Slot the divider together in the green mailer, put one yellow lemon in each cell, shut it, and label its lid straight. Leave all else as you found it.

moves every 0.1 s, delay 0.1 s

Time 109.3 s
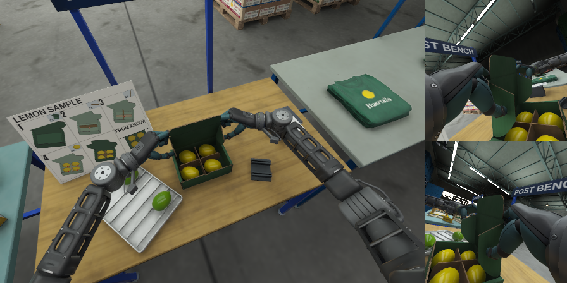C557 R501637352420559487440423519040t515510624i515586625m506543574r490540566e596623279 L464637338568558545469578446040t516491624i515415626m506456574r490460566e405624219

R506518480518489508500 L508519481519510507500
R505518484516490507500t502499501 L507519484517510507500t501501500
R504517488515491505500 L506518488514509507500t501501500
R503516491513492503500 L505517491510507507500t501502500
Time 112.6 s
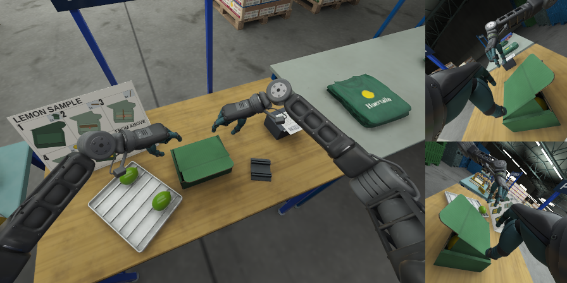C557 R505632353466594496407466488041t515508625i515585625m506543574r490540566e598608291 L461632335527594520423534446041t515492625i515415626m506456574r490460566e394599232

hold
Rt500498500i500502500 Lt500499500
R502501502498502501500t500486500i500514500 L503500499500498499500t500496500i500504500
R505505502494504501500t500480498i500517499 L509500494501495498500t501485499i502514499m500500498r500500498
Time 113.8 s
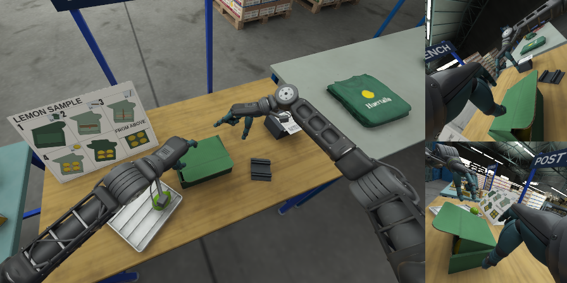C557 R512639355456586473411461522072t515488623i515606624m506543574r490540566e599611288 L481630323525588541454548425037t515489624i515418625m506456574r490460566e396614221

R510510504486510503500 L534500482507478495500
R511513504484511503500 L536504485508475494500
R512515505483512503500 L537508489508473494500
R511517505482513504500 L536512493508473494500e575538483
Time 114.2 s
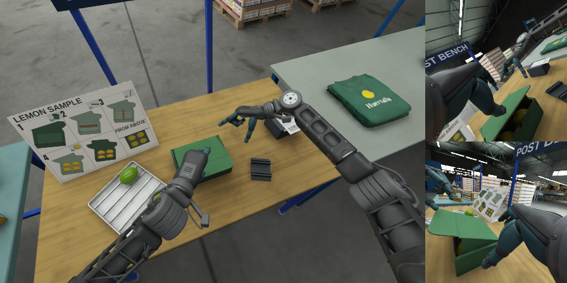C557 R515643356449578463416464541072t515488623i515606624m506543574r490540566e600612286 L493630317518582554480557420037t515489624i515418625m506456574r490460566e413632215

R510518505481513504500 L533515498507474494500e569524487
R505519505480512503500 L525513501506479496500
R500518505479510503500 L517509501505486498500
R492517506479508502500 L508507505503493499500
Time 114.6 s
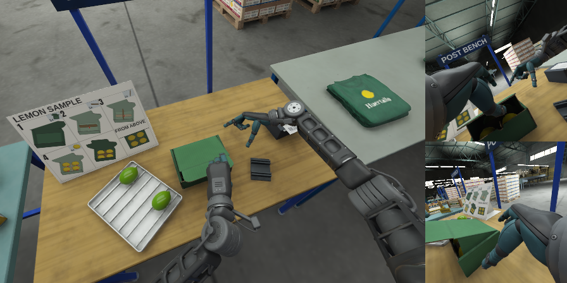C557 R519650358438562453427476564072t515488623i515606624m506543574r490540566e599615284 L506635316503575566515565426037t515489624i515418625m506456574r490460566e442644209

R485515506478505501500 L501508512
R482514504477504501500 L498504518500500500500
R483514501478505503500 L497498520498500499500e500494517
R486514497480506504500 L497489520495500498500e495488528
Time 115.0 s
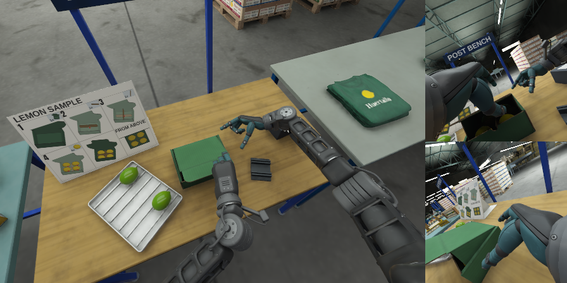C557 R512657359431540439434501575072t515488623i515606624m506543574r490540566e588617288 L508638322500573568521566428037t515489624i515418625m506456574r490460566e447643213

R487512494482507504500 L497481520491500496500e491482537
R488509494485507504500 L496475521487500495500e491476542
R492506493490507503500 L496474521485500495500e492472543
R496503494495504502500 L495476521485501494500e491468541
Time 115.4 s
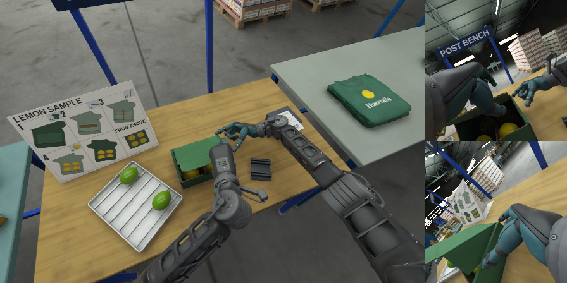C557 R507660357423520439441517579072t515488623i515606624m506543574r490540566e586621285 L507630330504583556524554419037t515489624i515418625m506456574r490460566e444633230

R499501497498502501500 L494479522486501494500e490466538
L494481520489500496500e493470531
L496485514491500497500e497478521
L500488503493500497500e496483514
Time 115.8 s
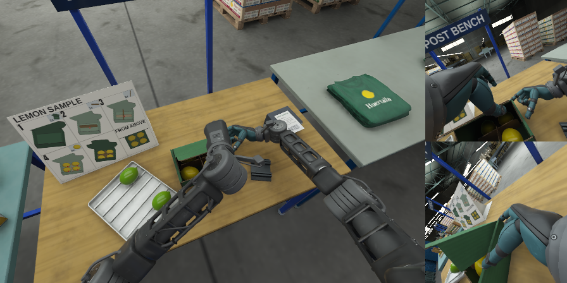C557 R506661356421517441444519580072t515488623i515606624m506543574r490540566e587622284 L505622338510591541527538411037t515489624i515418625m506456574r490460566e441622241

L502488494495500498500e493485511
R499501499500501500500 L502486493496500498500e493485510
R498501497500504500500 L501486497496500498500e495485510
R497502494500509500500i500499500e520506485 L498487504496500498500e496483511
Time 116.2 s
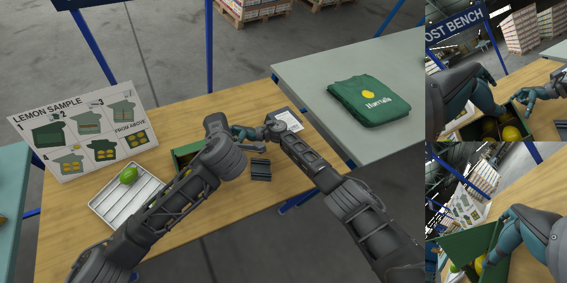C557 R506661356420517442445519581072t515488623i515606623m506543574r490540566e589623283 L505616337513594533528528408037t515490624i515418625m506456574r490460566e438614248

R496502492500513499500 L495489512495500498500e495479513
R494501491500515500500 L494496517496500499500e493478512
R493501492500515500500 L493506518497500499500e492482509
R494502493500513500500i499497501 L494512513497500499500e491486506
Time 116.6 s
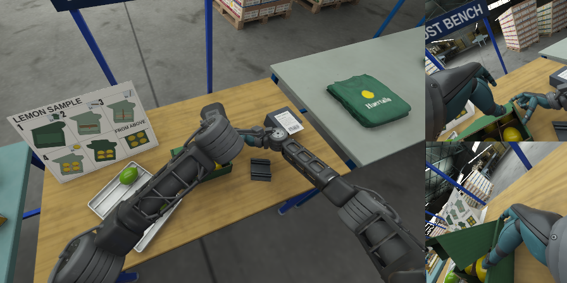C557 R504661354412518456459519589072t515488623i516607623m506543574r490540566e597625276 L504613341515595527529522407037t515490624i515418625m506456574r490460566e436607252

R496501494500509500500 L496513507498500499500e491489504
R497501496499505500500i499495502 L499510503499500499500e493492502
Ri499494502
Ri499493502 L500501500
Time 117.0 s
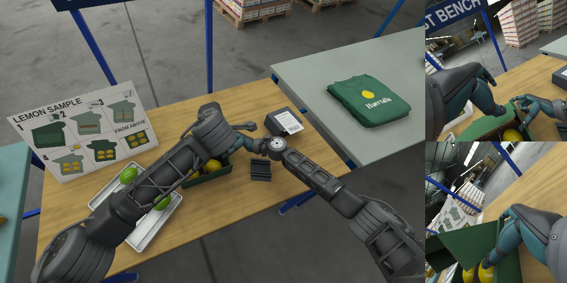C557 R502661353406518470473519594073t515488623i515609622m506543574r490540566e602627271 L502618345517596524529519406037t515490624i515418625m506456574r490460566e433602254

hold
Ri500494502
hold
Rt501500500i500493502 L500501499
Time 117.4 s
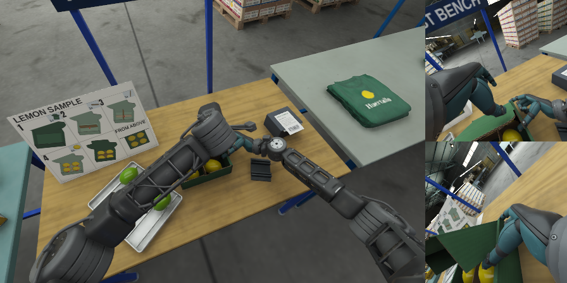C557 R502661353406517470474519595072t515488623i515606623m506543574r490540566e602627271 L502618345517596524529519406037t515490624i515418625m506456574r490460566e433602254

Ri500491502
Ri500490502
Ri500491502 L499500499
Ri500491503
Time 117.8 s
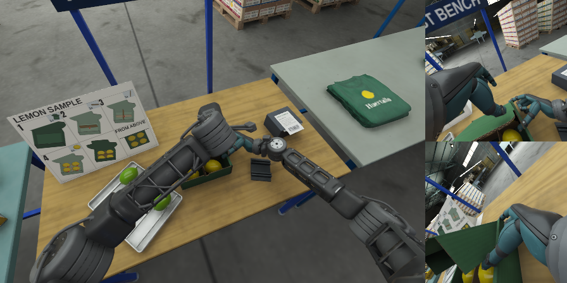C557 R502661353406518470474519595071t515487622i516602624m506543574r490540566e602627271 L502618345517596524529519406037t515490624i515418625m506456574r490460566e433602254

Rt501502500i500490503 L500500499
hold
Rt501503500
Rt501504501i499491502
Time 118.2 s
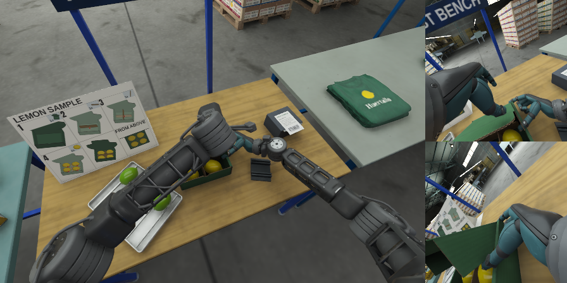C557 R502661353406518470474519595069t515487622i516600625m506543574r490540566e602627271 L502618345517596524529519406037t515490624i515418625m506456574r490460566e433602254

Rt502505502
Rt502505502
hold
Rt503504501
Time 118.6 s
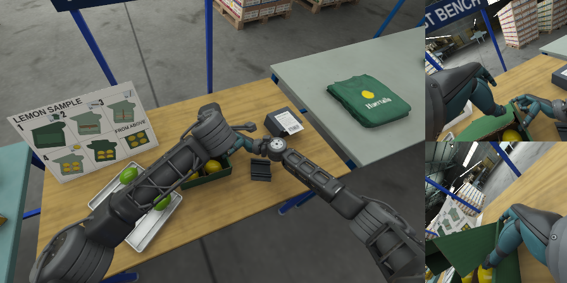C557 R502661353406518470474519595069t514488622i515600625m506543574r490540566e602627270 L502618345517596524529519406037t515490624i515418625m506456574r490460566e433602254

hold
hold
hold
Ri500492502
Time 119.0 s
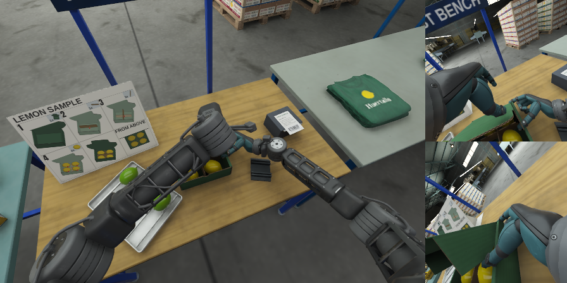C557 R502661353406518470474519595067t516489623i515600625m506543574r490540566e602627270 L502618345517596524529519406037t515490624i515418625m506456574r490460566e433602254

hold
hold
Rt500503500
hold
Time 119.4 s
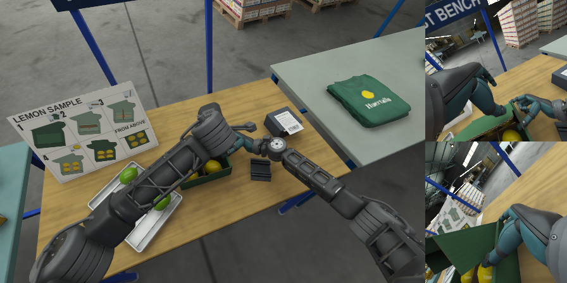C557 R502661353406518470474519595068t516489623i515601625m506543574r490540566e602627270 L502618345517596524529519406037t515490624i515418625m506456574r490460566e433602254

hold
R498501497
Ri500492501
hold
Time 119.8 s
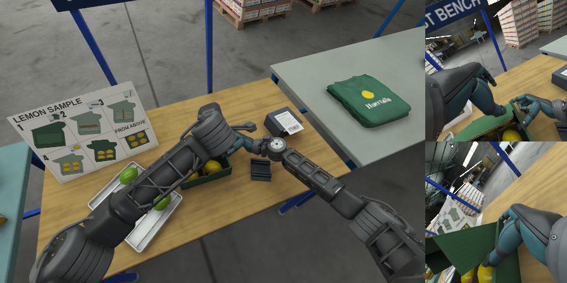C557 R502661353406518470474519595066t516491623i515600625m506543574r490540566e602627270 L502618345517596524529519406037t515490624i515418625m506456574r490460566e433602254

Ri501493501
hold
Ri500493502
hold
